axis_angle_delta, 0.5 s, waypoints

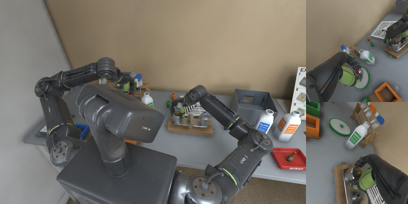R 508 -43 90, 1 -1 -100, 49 87 0, 45, tips 14 16 124, 24 76 125, 6 76 126, -10 43 56, -22 41 51. L 407 180 253, 0 -1 -100, -100 0 0, 17, tips 15 -28 125, 24 -60 126, 6 -61 125, -10 -43 56, -22 -41 51. Base. Camera -156 -188 716, 72 32 -61, 36 -93 -5

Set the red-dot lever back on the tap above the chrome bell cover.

right rotation: 0.77 0.64 0.02 0.5; gripper: 5.7; thumb: 0.0 -0.8 0.0; index: 0.0 0.8 0.0; middle: 0.0 0.8 0.0; ring: 0.0 0.0 0.1; little: 0.1 0.0 0.0
left position: 0.0 0.0 0.0; rotation: -0.06 -0.99 -0.09 0.4; gripper: 0.2; thumb: 0.1 -1.8 -0.5; index: -0.2 1.0 -0.3; middle: 0.0 0.8 -0.4; ring: 0.0 0.0 0.0; little: 0.0 0.0 0.0
base: 0.0 0.0 0.1
